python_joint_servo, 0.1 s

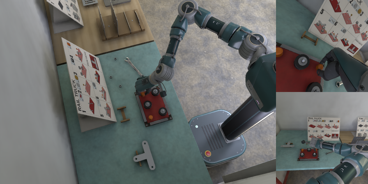R joints 85 60 -106 112 41 -61 81, 550 -228 38, 0 0 -100, 98 -20 0, 9, tips 15 29 124, 15 60 126, 6 45 62, -10 42 56, -22 42 51. Torso joints 718. Base. Camera 730 291 1245, -12 -40 -91, -96 29 0
arm.servo_j([1.480, 1.047, -1.846, 1.949, 0.709, -1.068, 1.413])
arm.gripper.move(0.009)
arm.move_thumb(0.015, 0.029, 0.124)
arm.move_index(0.015, 0.060, 0.126)
arm.move_middle(0.006, 0.045, 0.062)
arm.move_ring(-0.010, 0.042, 0.056)
arm.move_little(-0.022, 0.042, 0.051)
torso.move(0.718)
base.move(0.000, 0.000, 0.000)

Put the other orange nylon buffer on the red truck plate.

arm.servo_j([1.481, 1.049, -1.846, 1.951, 0.708, -1.069, 1.413])
arm.gripper.move(0.008)
arm.move_thumb(0.015, 0.028, 0.124)
arm.move_index(0.015, 0.061, 0.126)
arm.move_middle(0.006, 0.045, 0.063)
arm.move_ring(-0.011, 0.043, 0.056)
